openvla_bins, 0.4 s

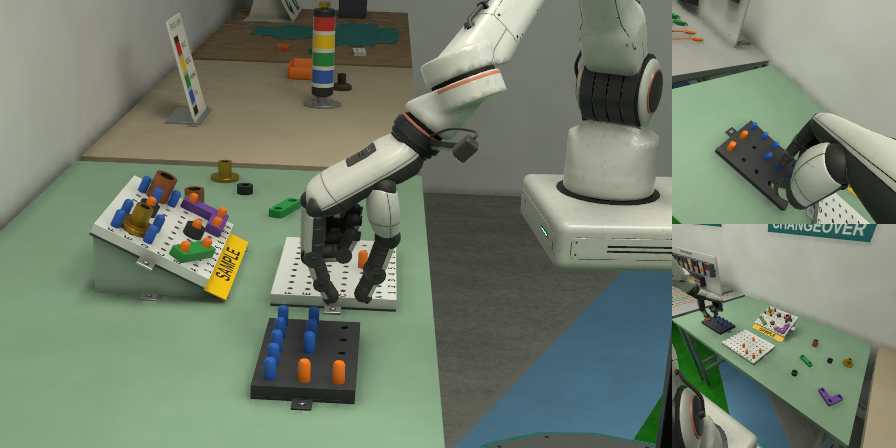R 13 79 1377, -2 94 33, -100 0 -8, 6, tips 21 47 176, 22 87 178, 9 62 105, -14 57 94, -30 55 85. Camera 591, 3 -95 -31

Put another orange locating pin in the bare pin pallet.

122 155 69 129 94 117 12 128 128 128 128 128 128 128 128 128 128 128 128 128 128 128
